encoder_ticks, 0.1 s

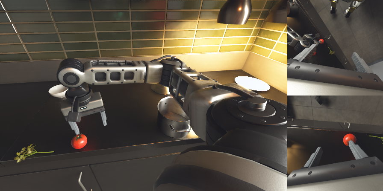R joints 75 48 -73 109 81 -98 86, 429 -203 111, 3 -1 -100, 46 89 0, 82. L joints 148 2 -104 67 148 -104 65, 340 -33 454, 0 0 -100, 0 100 0, 110. Torso joints 475. Camera 93 -70 464, 49 -65 -58, -80 -61 0
2905,2598,1215,3285,2965,930,3023,82,3731,2069,862,2809,3727,869,2785,110,475

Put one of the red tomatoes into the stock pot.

2888,2513,1196,3169,2933,956,3015,82,3731,2069,862,2810,3727,869,2786,110,475
